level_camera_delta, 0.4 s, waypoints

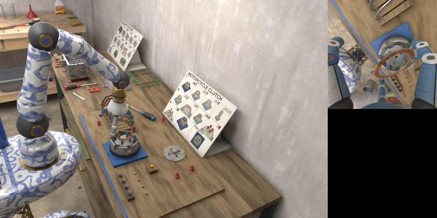R -168 768 992, -12 99 7, 84 14 -52, 142, tips 0 -94 139, 69 38 145, -70 38 145. Base. Camera 919, 4 56 83, 100 -7 0

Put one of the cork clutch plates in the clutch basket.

R494521504508500512495t500500500i491498503m509498503 B500500500
